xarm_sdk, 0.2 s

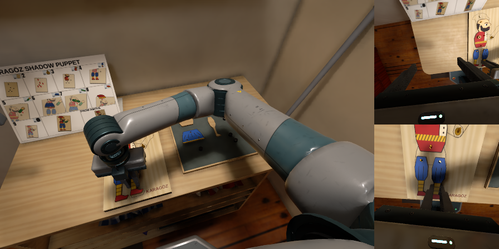R 400 89 45, 0 0 -100, -8 -100 0, 18. L 529 410 295, 0 0 -100, 0 -100 0, 128. Base. Head -16 49. Camera 130 -19 602, 63 -18 -75, -28 -96 0
right.set_servo_cartesian([399.6, 88.8, 45.3, 179.9, 0.0, -4.5])
right.set_gripper_position(120)
left.set_servo_cartesian([529.3, 409.8, 295.5, 180.0, 0.1, 0.0])
left.set_gripper_position(850)
base.move(0.0, 0.0, 0.0)
head.move(-16.0, 48.7)

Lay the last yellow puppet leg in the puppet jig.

right.set_servo_cartesian([400.1, 88.7, 37.5, 179.9, 0.0, -4.5])
right.set_gripper_position(0)
left.set_servo_cartesian([529.3, 409.9, 295.4, 180.0, 0.1, 0.0])
base.move(0.1, 0.0, 0.0)
